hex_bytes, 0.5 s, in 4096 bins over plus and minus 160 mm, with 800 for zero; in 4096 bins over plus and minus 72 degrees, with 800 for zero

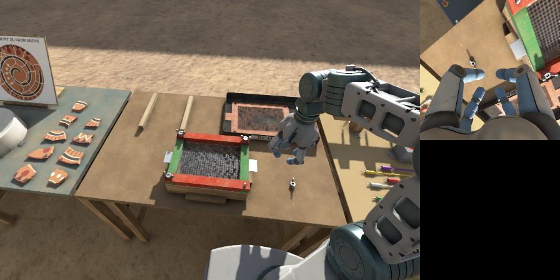R 254 544 402, 0 100 1, -10 -1 99, 40, tips 0 -29 157, 30 0 157, 0 30 157, -29 0 157. Base. Head 9 50. Camera 689, 0 77 64, 100 0 0

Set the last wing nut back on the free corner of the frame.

6205D2AD37F98014C4C06800800800800800800800800800800800800800800800800800
